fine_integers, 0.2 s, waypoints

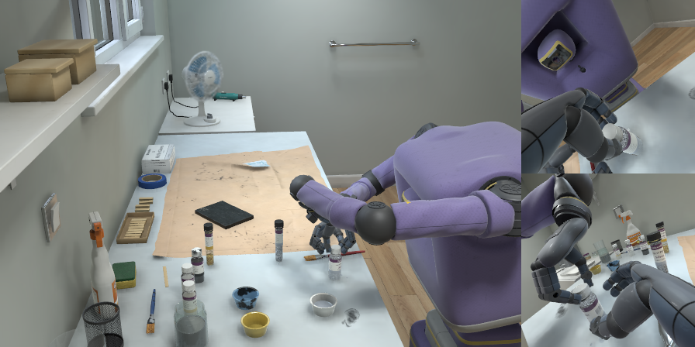R 460 -26 72, -16 89 -42, 97 21 9, 46, tips 17 9 106, 26 71 106, 7 71 106. L 452 26 98, 1 0 -100, 100 9 1, 23, tips 14 -16 106, 26 -54 107, 7 -54 107. Camera 723 1364 828, -4 -93 -35, -100 5 -1
45952,-2613,7244,-12924,-16977,-9282,4637,1686,902,10564,2632,7099,10630,718,7099,10630,45189,2612,9841,21191,23132,111,2318,1441,-1562,10574,2632,-5440,10684,718,-5441,10684

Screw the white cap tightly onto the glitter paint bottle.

46634,-3626,7004,-11920,-18703,-8735,3815,1686,1302,10564,2632,6599,10630,718,6599,10630,45229,2509,9723,21080,23241,103,3429,1441,-1062,10574,2632,-6340,10684,718,-6341,10684
